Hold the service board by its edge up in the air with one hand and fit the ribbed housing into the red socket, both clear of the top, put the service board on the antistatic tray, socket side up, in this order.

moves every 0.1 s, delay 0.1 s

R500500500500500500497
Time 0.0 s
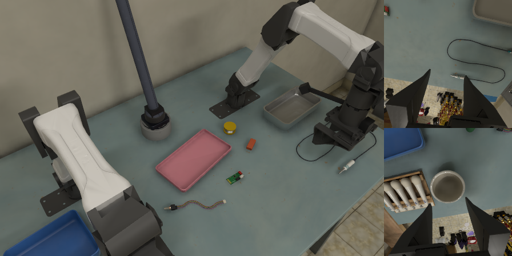C546 R474658306501600500580499559075 L593658395500600499580501560075

R504501506500497498500 L500500500501502500500
R511501515499492495492 L499500499502506499493
R524503531498482490500 L499500497504514499500
R541505548497470483491 L498501496506522498494
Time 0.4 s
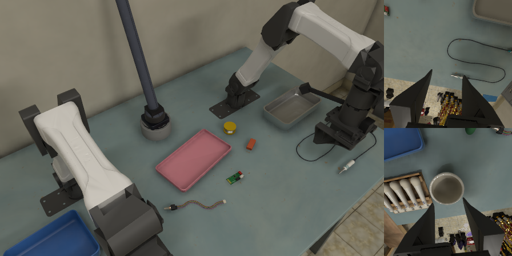C546 R475659310502600500577498564064 L592658394500600499582500558068

R554507561497461476500 L498501496508530498500
R563508569496454471492 L497501496510536497494
R570508573496451468500 L498501496511539496500
R574507575495449466492 L499501497511540496494
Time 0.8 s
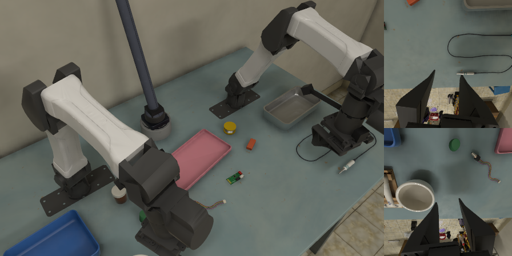C546 R492662335524597505538486591039 L590659390504600506596494528050

R576507575495449465500 L501500497511541495500
R578507577495448464500 L502500496512541495494
R575510576496451465500 L502500495513542495500
R571514571497456468500 L503500495514543496495
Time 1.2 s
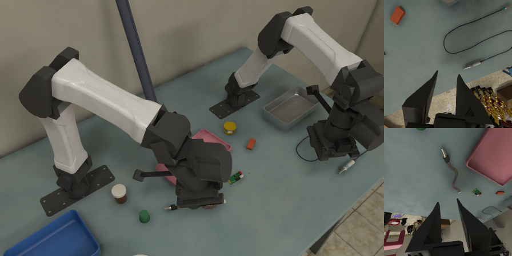C546 R510666359544588519486485598039 L588659388512599512599489490039

R565518565497463471500 L503499495514542496500
R560522559498468475497 L503500495514541497500
R552521549498474478500 L504500495512536497500
R543516538498480482500 L505500496510529497500
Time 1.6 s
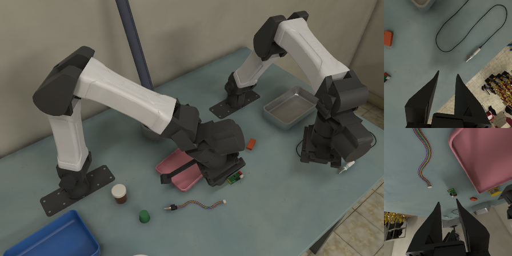C546 R523673375551580532457492590036 L587659386519597517590489458039

R532509525499487486500 L505500496507521497500
R522502514499492490500 L505499497504514498497
R514499506 L505499498502508498497
hold
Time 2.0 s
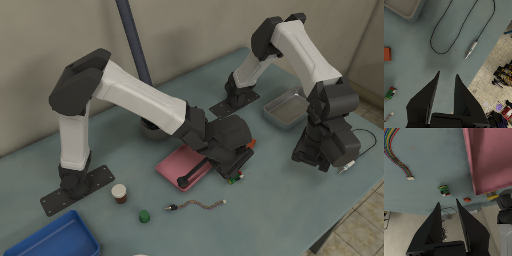C546 R530676381555575536447498585036 L588660386523595519582491443036

hold
hold
hold
R502504500500498498500
R502509499
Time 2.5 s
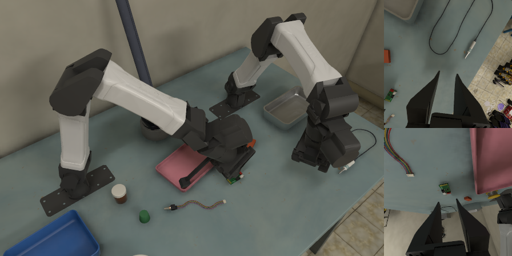C546 R531676380556575536447499585036 L588660386524595519581491442036

R501515498501497498500
R502518498501497497500
R503518498
R504516499
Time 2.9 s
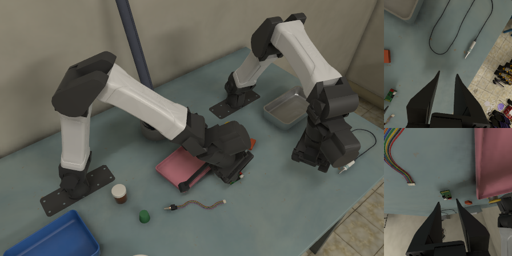C546 R530681379555575537446498584036 L588660386524595519581491442036

R505512499
R506509500
R506505500
hold
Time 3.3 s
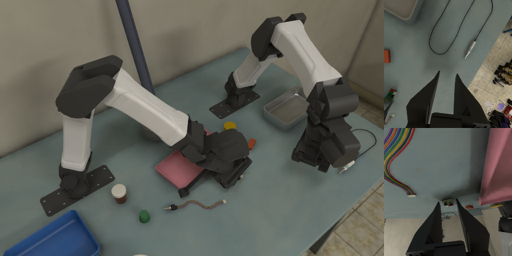C546 R530685379556574538445498584036 L588660386524595519581491442036

hold
hold
hold
hold
hold
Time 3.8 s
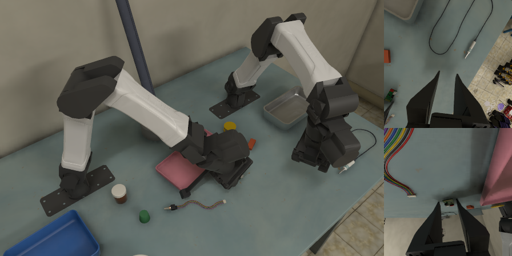C546 R531685379556573538445499584036 L588660386524595519581491442036

R501501501500499499464
hold
hold
hold
hold
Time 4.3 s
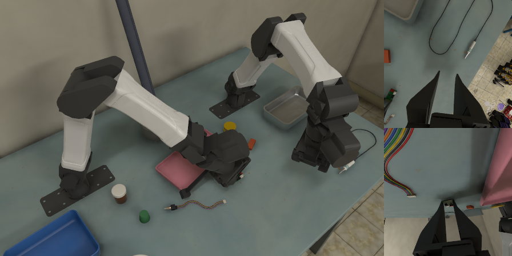C546 R531685379557573538445499583021 L588660386524595519581491442036

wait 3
R501496500
R500491499
R495480492
R488468483501500499500
R476461470501501500500
R465459461501502502500
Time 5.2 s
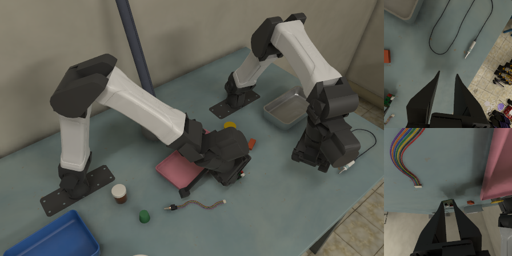C546 R530677374560571536447501585021 L588660386524595519581491442036

R456462457502502504500 L499499498500502499500
R451466455503502504500 L494499496501504499500
R447471453504502504500 L478502490502509498500
R446475451505502502500 L460505483504515497500
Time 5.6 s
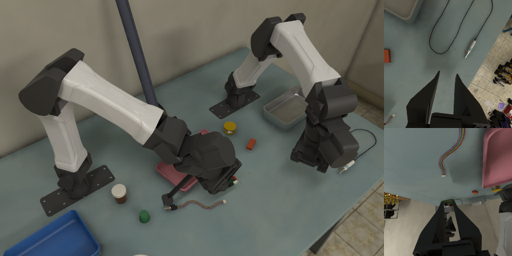C546 R519665358563571532453501588021 L586660385525595518579491439036

R446479453505501501500 L441508477506521496500
R448482454505501499500 L429511472506525495500
R449483454505501497500 L420512469505527494500
R449485452506502495500 L416512468503527494500
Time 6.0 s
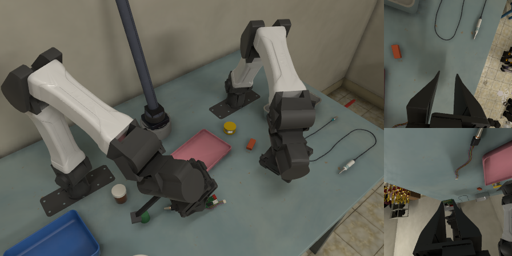C546 R502658338567569528461499592021 L562664376533593516557493418036

R450489451505503492500 L417514467501526494500
R453492454505504490500 L422518468501524495500
R462496463504503490500 L431524473502520495500
R474497472504501491500 L440529478502516496500
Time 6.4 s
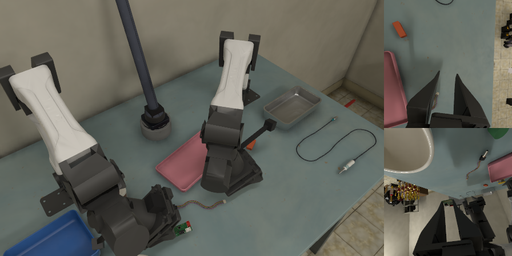C546 R488656323573564524470499595021 L539669367538592507536492407036

R488497485503499493500 L454527485501512497500
R498497496 L467521490501508497500
R503498503 L482513493
R503498504501498497500 L491506494
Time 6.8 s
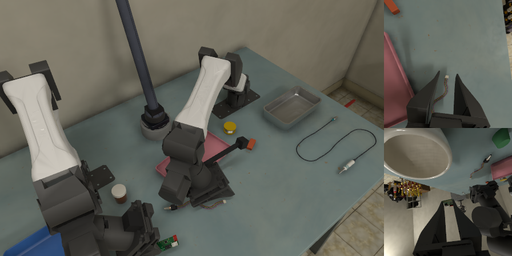C546 R485656319576560525470499595021 L525676364541591504524494403036

L498502497
R502499502
hold
hold
L501503500501500499496
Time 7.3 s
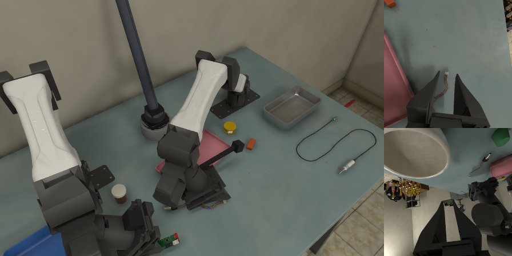C546 R485656319576559525470499595021 L525677363541591503524493403036

L500507500502499499487
L498513499504499499500
L497517499505499499500
L497518500505499499500
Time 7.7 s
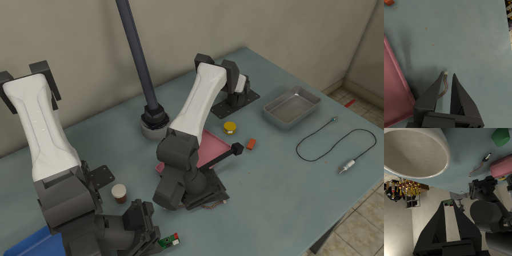C546 R485656319576559525470499595021 L524680362542591506524495403023

L497517502505499500500
L498513503504499500500
L498510503
hold
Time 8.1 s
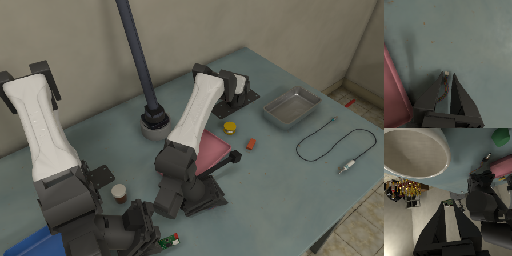C546 R485656319576559525470499595021 L523684362542590508524498403023

L499504503502499500500
hold
hold
hold
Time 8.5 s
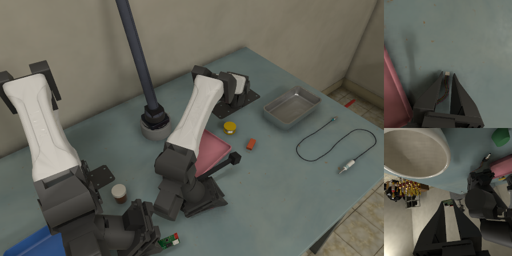C546 R485656319576559525470499595021 L523684362542590509524498403023

hold
hold
L499503503
L499504503502499500500
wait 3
